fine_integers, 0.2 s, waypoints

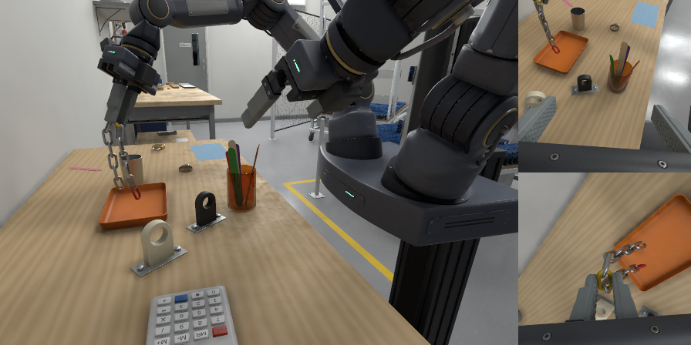R 666 5 211, 35 31 -88, -46 -77 -45, 17. L 393 217 246, 29 -74 -61, -92 -38 2, 110. Base. Camera 522 625 309, -21 -92 -34, -98 22 1
66577,468,21128,-25948,7632,-3483,1665,39252,21742,24575,20349,-13468,9879,11000,0,0,0

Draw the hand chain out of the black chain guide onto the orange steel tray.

66525,418,19848,-25950,7635,-3489,0,39267,21742,24568,20348,-13475,9889,11000,10,-9,0
